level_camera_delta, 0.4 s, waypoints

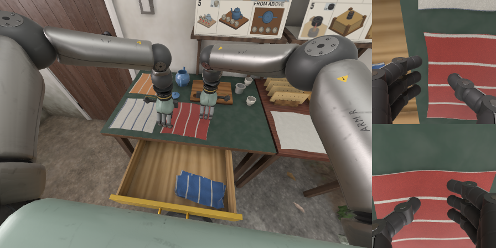R 106 520 488, 1 100 -1, -15 -1 -99, 36, tips 0 -28 145, 23 26 146, 0 26 147, -23 26 146. L -85 500 422, 0 100 0, 25 0 97, 36, tips 0 28 145, 23 -25 146, 0 -25 146, -23 -25 146. Base. Camera 1374, 0 78 62, 100 0 0

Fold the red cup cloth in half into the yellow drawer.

R509509502499502501501t500500500i500501500m500500500r500500500 L499524610499492500501t500500500i500499500m500499500r500499500 B500500500
